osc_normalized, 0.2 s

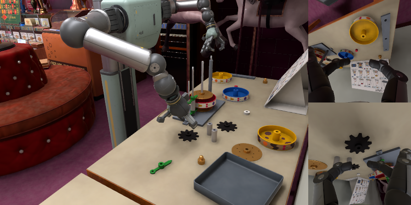R 528 -298 868, 12 48 -87, -93 37 8, 32, tips 0 -26 129, 23 98 133, 0 24 131, -23 101 131. L 362 412 982, 42 -28 -86, 44 90 -7, 41, tips 0 30 129, 23 -103 129, 0 -29 130, -23 -103 129. Base. Camera 942 -1075 1385, -54 73 -43, 82 57 -6

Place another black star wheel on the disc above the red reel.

[-0.010, -0.003, -0.089, 0.003, 0.002, 0.018, 0.49, 0.000, 0.000, 0.000, 0.000, 0.000, 0.000, 0.000, 0.000, 0.000, 0.000, 0.000, 0.000, 0.000, 0.000, 0.000, 0.000, 0.000, 0.000, 0.35, 0.000, 0.000, 0.000, 0.000, 0.000, 0.000, 0.000, 0.000, 0.000, 0.000, 0.000, 0.000, 0.000, 0.000, 0.000]
